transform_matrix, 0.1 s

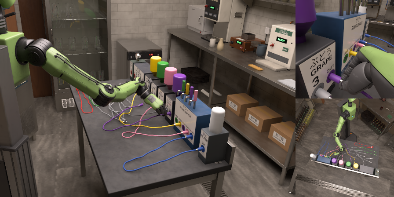R 376 -700 77, 28 -43 -86, -73 -67 10, 0, tips 14 39 124, 16 57 125, 7 45 63, -10 43 55. Base. Camera -1071 -840 845, 89 15 -42, 18 -98 4
matrix: 0.621 -0.734 0.277 0.376 -0.603 -0.672 -0.430 -0.700 0.501 0.100 -0.860 0.077; gripper: 0.000; thumb: 0.014 0.039 0.124; index: 0.016 0.057 0.125; middle: 0.007 0.045 0.063; ring: -0.010 0.043 0.055
base: 0.000 0.000 0.000

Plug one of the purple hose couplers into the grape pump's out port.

matrix: 0.618 -0.730 0.291 0.379 -0.594 -0.676 -0.436 -0.702 0.515 0.097 -0.852 0.082; thumb: 0.019 0.068 0.111; index: 0.022 0.028 0.111; ring: -0.010 0.042 0.056
